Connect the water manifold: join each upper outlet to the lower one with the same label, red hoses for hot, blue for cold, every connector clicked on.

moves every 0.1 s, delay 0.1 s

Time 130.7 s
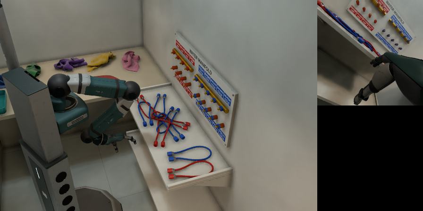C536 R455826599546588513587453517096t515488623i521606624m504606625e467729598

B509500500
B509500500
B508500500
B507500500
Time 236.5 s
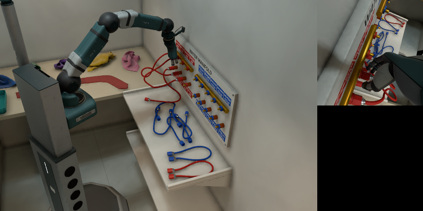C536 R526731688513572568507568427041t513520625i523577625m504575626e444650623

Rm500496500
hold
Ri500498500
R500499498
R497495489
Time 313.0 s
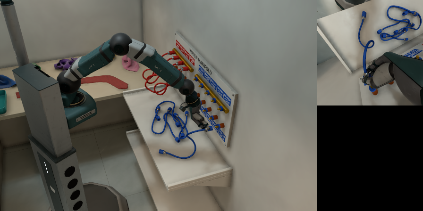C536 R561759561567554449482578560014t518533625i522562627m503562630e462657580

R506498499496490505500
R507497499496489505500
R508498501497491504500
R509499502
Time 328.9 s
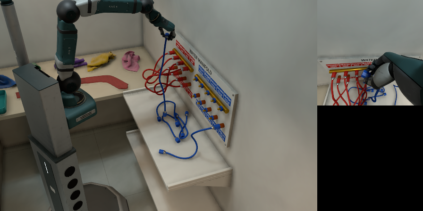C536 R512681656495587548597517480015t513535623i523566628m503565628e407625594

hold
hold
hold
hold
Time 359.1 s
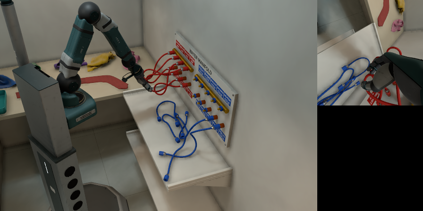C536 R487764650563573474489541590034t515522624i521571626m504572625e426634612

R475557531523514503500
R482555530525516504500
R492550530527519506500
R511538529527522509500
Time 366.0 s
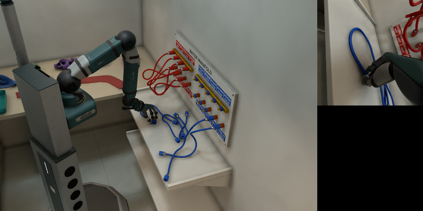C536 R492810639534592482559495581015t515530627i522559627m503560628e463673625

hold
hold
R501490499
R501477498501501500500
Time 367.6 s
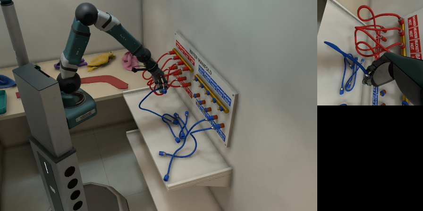C536 R507744628525587458542529586015t515532626i522561628m503562628e424630599

R518438492497497499500
R518438491500501496500
R518438491501502495500
R518438491502503494500
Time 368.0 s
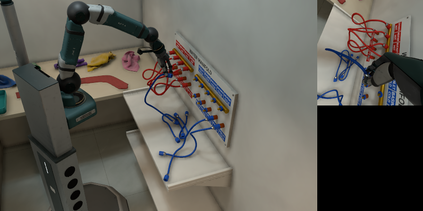C536 R514718625527585455537534586015t515532626i522561628m503562628e416627595

R519439489502503494500
R520442484501503494500
R524454472499505496500
R528468459498506498500
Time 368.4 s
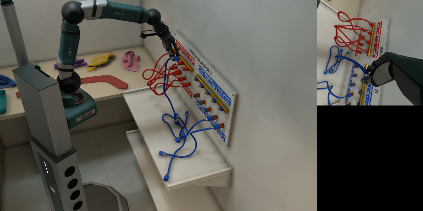C536 R522692621533583455543529586014t515532626i522561628m503562628e412626593

R530486448497507499500
R530500442497507500500
R529507439496507501500
R529508439496507502500
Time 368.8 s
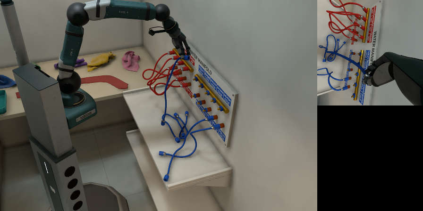C536 R534684601529581449551531580015t515532626i522561628m503562628e419628591

R529508439496506502500
R528508438496506502500
R528508439496505502500
R528508439497505502500
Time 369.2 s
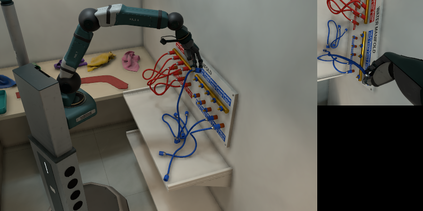C536 R546687577522579443557537573014t515532626i522561628m503562628e432633587

R528508439497504502500
R528509439497503502500
R528511440497502503500
R524517447496499504500
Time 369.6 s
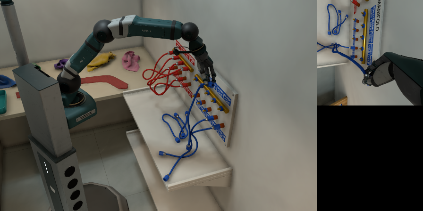C536 R557690552515577438560542568014t515532626i522561628m503562628e448644578

R511531475495492505500
R495543506495486506500
R481544531495483507500
R474540542497484507500
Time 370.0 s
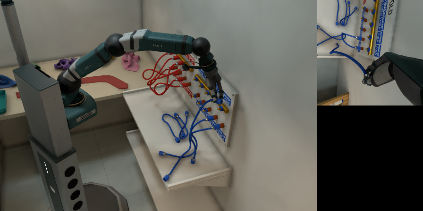C536 R563703540515575435550551570014t515532626i522561628m503562628e457653573

R468532545499488509500
R463524546501492512500
R458516546503496514500
R457512546503498515500
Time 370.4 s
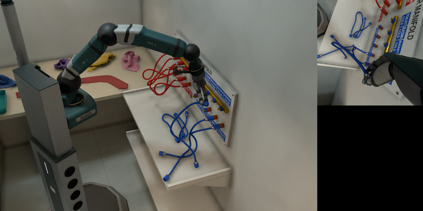C536 R550717558518576437529557577014t515532626i522561628m503562628e449644580

R459515547502495514500
R466521547500490512500
R482530542499482505500
R499538534497475499500
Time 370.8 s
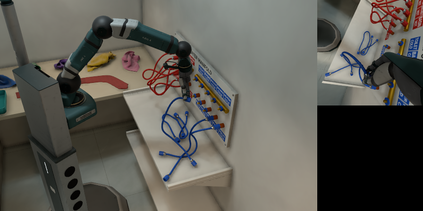C536 R533724577509579440511559580014t515532626i522561628m503562628e444640587

R509542526497472495500
R513544520496471494500
R513548513495471496500
R513550506495472498500
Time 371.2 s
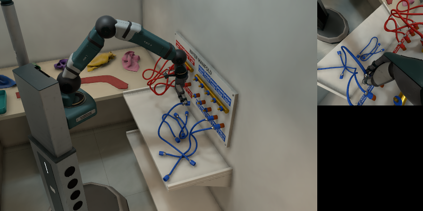C536 R536741588535575445483563576014t515532626i522561628m503562628e447642591

R521539505496479499500
R527524507498487500500
R525510508499493500500
R519503506
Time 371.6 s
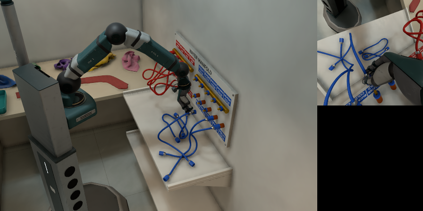C536 R545758591552572454462568563014t515532626i522561628m503562628e457652593

R510500503
R503499501
hold
hold
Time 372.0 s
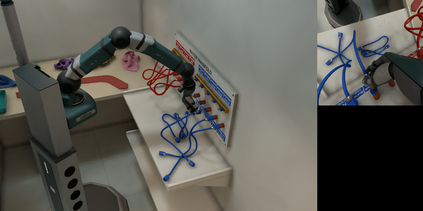C536 R550758593553572455461568562014t515532626i522561628m503562628e460655594

hold
hold
hold
hold
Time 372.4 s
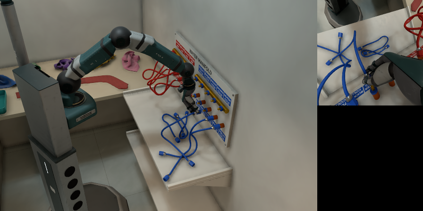C536 R550758593554572455461568562014t515532626i522561628m503562628e460655594

hold
hold
R504499501500501499500
R508499502501502498500
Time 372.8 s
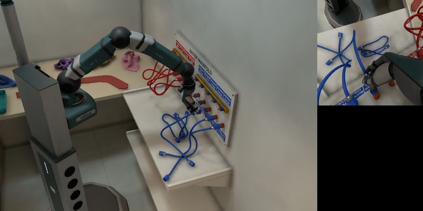C536 R550758593554572455461568562014t515532626i523561628m503562628e460655594

R510499503
R510499504500500500500
R510500504500499501500
R510500503499498502500
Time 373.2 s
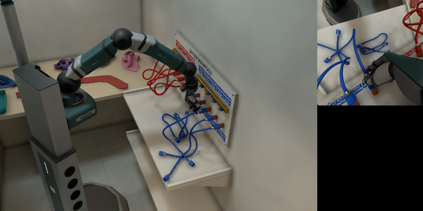C536 R554758595554571455463568563015t515532626i523561628m503562628e462657594

R511498502499495504500
R513497502498493505500
R514498502498493506500
R515498502499494504500
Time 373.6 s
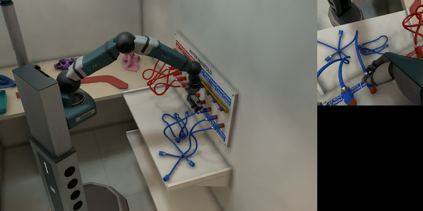C536 R557758595551574457454566559014t518535626i523565628m503563629e465662595

hold
hold
hold
hold
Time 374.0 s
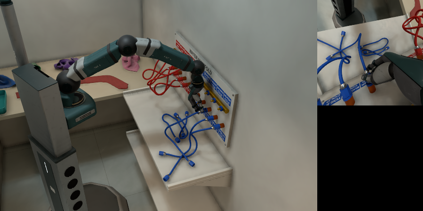C536 R558758595550576458449565557013t522538625i524569629m503564629e468666595

hold
hold
hold
R510497501
R511496500
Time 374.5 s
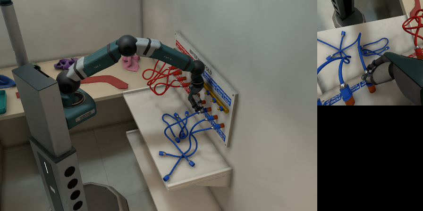C536 R558758595550576458449565557013t522539625i524569629m503564629e468666595

hold
hold
R510498501500500498500
hold
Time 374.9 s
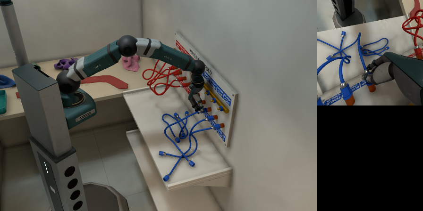C536 R558757595550576459448564556013t522540625i525570629m502565629e468666595

hold
R511497500
R513496500
Rt490496499
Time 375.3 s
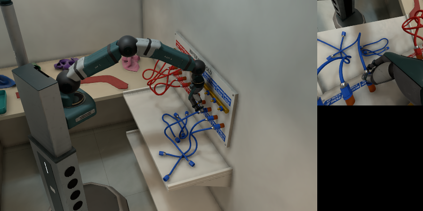C536 R558757595549576459448564556013t522540625i525570629m502566629e468667595

Rt484493498
Rt481492496
Rt482496495
Rt491501497
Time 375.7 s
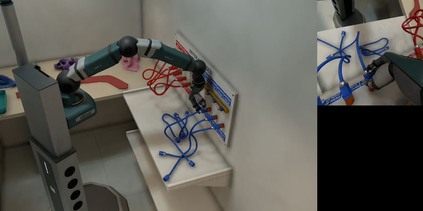C536 R559757596549576459448564556019t507531623i525567629m503564629e469668595

Rt503505500
Rt514504502
Rt515503502
R504498499501503495500t513502501
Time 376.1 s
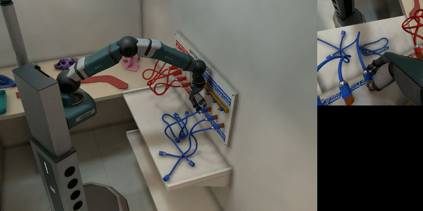C536 R559757596550576459448564556018t508532623i524567629m503564629e469668595

R495501498502506493500t512502500
R492501497502506492500t510502500
R491500496502505494500t505504499i498486496
R492498496501504496500t498507498
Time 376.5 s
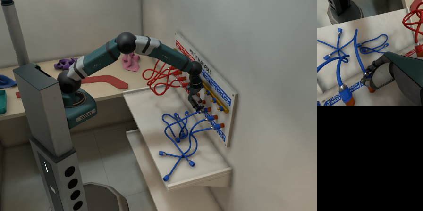C536 R558759596553573457457567560016t521529625i523560628m503559628e466663595

R494497496t492509498i499491498
hold
hold
Rt499508498i499494498m501491496
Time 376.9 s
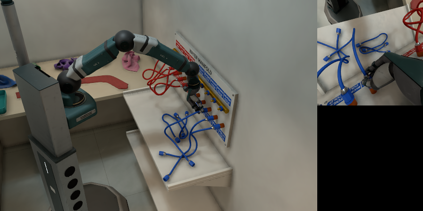C536 R556758595553572456460568562015t516528625i522557627m502559628e464660595

Rt500503499i500498499m501496498
Rt501499500i500501500m500501500
R499498498t500497500i500503500m500503500
Rt500495500i500504500m500504499
Rt500488500i500519499m500513498
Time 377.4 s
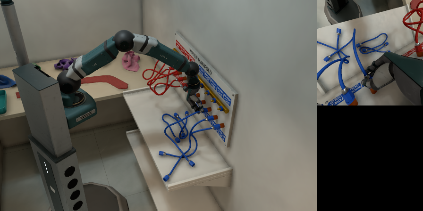C536 R556758595553572456460568562020t516527625i522560627m502563628e464660595

Rt499494500i499515498m501514497
Rt499499500i499508498m502508498
Rm502500499
Rt500503500i499497500m501496500
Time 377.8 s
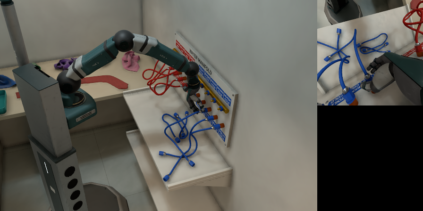C536 R556758595553572456460568562039t515520625i522573626m504575625e464660595

hold
hold
R499499500
R492494501500501500500
R481487501501503499500
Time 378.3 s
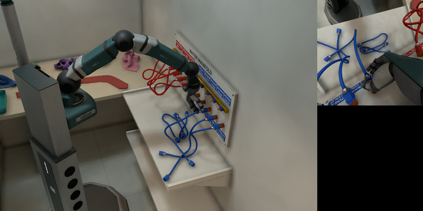C536 R556758595553572456460568562034t515522625i521571626m504571625e464660595

R471485490503512495500
R465489476505522492500
R468498465507529491500
R475506460508532490500
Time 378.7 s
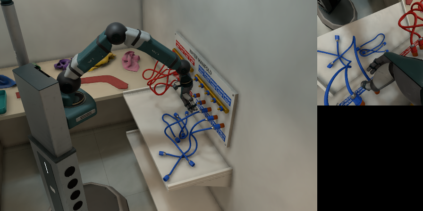C536 R545753590550570450476567570034t515523625i521571626m504571625e454649592

R480515460509533489500
R483522461510533489500
R486531462510532488500
R489538463511532488500
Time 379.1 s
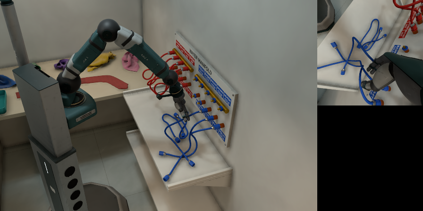C536 R535758574534571439522557579034t515523625i521571626m504571625e449644586

R491543465512531487500
R492546466512530486500
R496547470513529485500
R502547474514528484500
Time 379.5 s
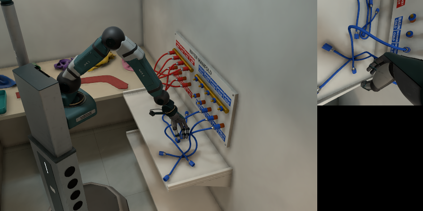C536 R531776559520577439565536566034t515523625i521571626m504571625e455650578

R514544485515525483500
R525539496515521484500
R527530503513515487500
R524521505510510490500
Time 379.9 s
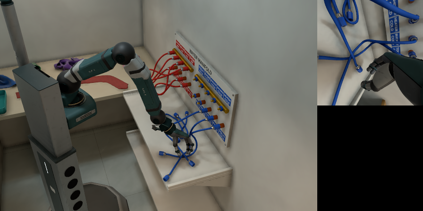C536 R535795552517585450591506541034t515523625i521571626m504571625e466666572

R515511505506505494500
R506505504502502497500
hold
R500500501
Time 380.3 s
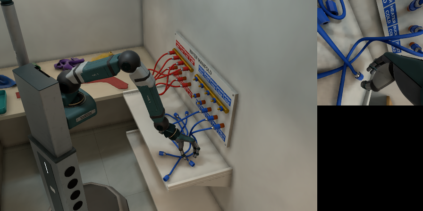C536 R542801554520588457595494532034t515523625i521571626m504571625e470674571

R501500500
R503510500
R506523499499499501500
R506525499
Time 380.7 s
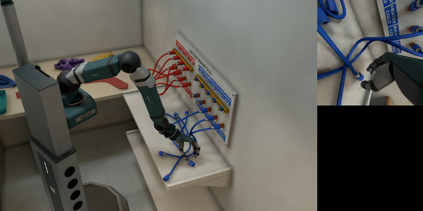C536 R542802554521588456595493532034t515523625i521571626m504571625e471675571

R504519499
R501510500
hold
hold
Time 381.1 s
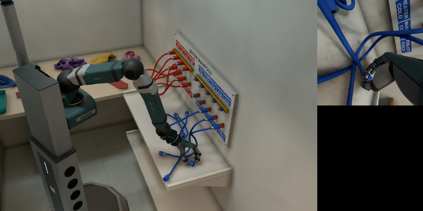C536 R544810553520587456594495533034t515523625i521571626m504571625e474683571

hold
Rt500513500i500488500m500488500
Rt500514500m500486500
Ri500488500
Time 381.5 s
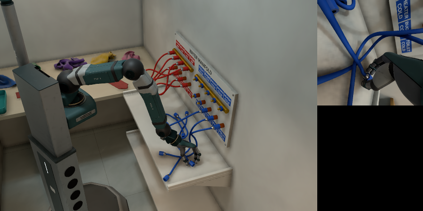C536 R544810553520587456594495533024t516528625i521566626m504566626e474683571

Rt499515498i500492499m500485498
Rt499521495i500488497m501483496
Rt499527491i500487496m501484495
Rt498528491
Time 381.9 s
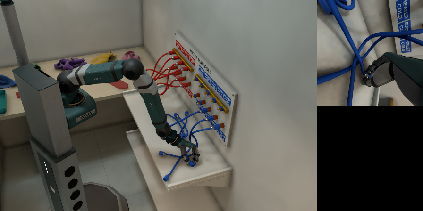C536 R544810553521587456594494533017t515529627i522560627m504561629e474683571

Rt497529490
Rt497531489
hold
hold
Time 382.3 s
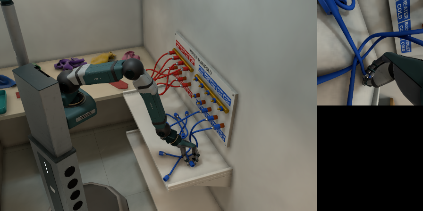C536 R544810553521587456594494533017t513530626i522560627m504562629e474683571

hold
hold
R500490500
R499477498498498501500
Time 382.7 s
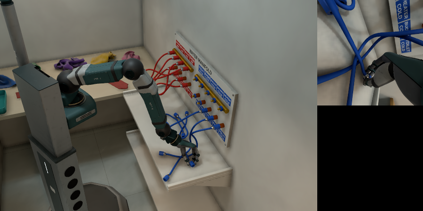C536 R544810553520587456594495533017t511530626i522560627m504563629e474683571

R498465489493494505500
R496462481489490509500
R497467475485487512500
R498473472483483514500
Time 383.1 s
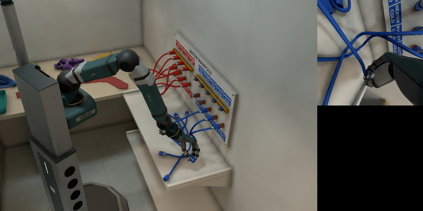C536 R543796548518583448590507542016t509531626i522560627m504564630e469672570

R503470476483481513500
R507463482483479511500
R510455490483478509500
R512451496483477508500
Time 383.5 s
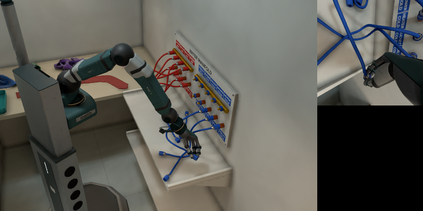C536 R545782539522571433572534560016t509531626i522560627m504564630e464663569

R511451503484476507500
R507454510485476506500
R504456516485476506500
R502458520485475505500
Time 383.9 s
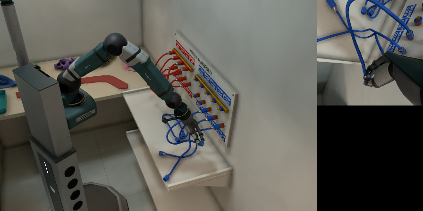C536 R549761541540558429544555570016t509531626i522560627m504564630e457653572

R501459522485475505500
R501459522486475505500
R504459523486475504500
R508461523486476504500
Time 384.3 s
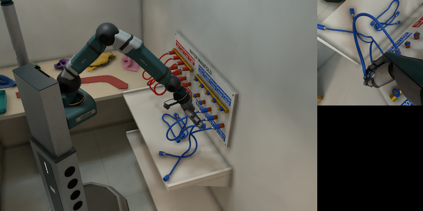C536 R551743551561547437514573567016t509531626i522560627m504564630e449644578

R516471521490481503500
R523482518494487502500
R524492512497493501500
R518497507499497500500
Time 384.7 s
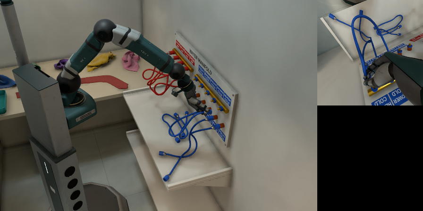C536 R559732560574542448495581558016t509531626i522560627m504564630e446642581

R509499504
R503500502
hold
hold
